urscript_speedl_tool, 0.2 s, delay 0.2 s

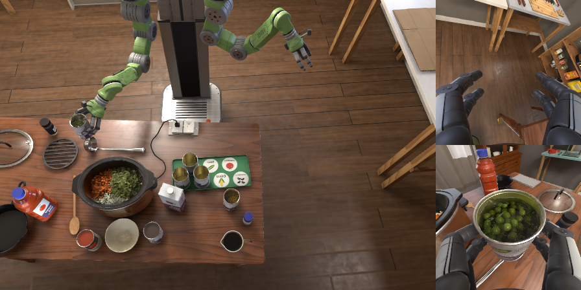R -630 1337 755, -62 51 -60, -70 -1 72, 59, tips 18 -36 146, 18 39 146, -18 42 146, -18 -39 146. L 442 1248 1085, 61 70 -37, -15 -35 -92, 91, tips 18 54 146, 18 -53 147, -18 -54 147, -18 54 146. Base. Camera 1551, 0 90 45, 100 -1 0

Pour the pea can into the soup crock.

speedl(in_tool([0.182, -0.083, 0.108, 0.40, 0.01, -0.24]), a=5) # right
rq_move(166) # right
set_thumb([0.000, 0.000, 0.000]) # right
set_index([0.000, 0.000, 0.000]) # right
set_middle([0.000, 0.000, 0.000]) # right
set_ring([0.000, 0.000, 0.000]) # right
speedl(in_tool([0.000, 0.000, 0.000, 0.00, 0.00, 0.00]), a=5) # left
rq_move(72) # left
set_thumb([0.000, 0.000, 0.000]) # left
set_index([0.000, 0.000, 0.000]) # left
set_middle([0.000, 0.000, 0.000]) # left
set_ring([0.000, 0.000, 0.000]) # left
set_base([0.000, 0.000, 0.00])
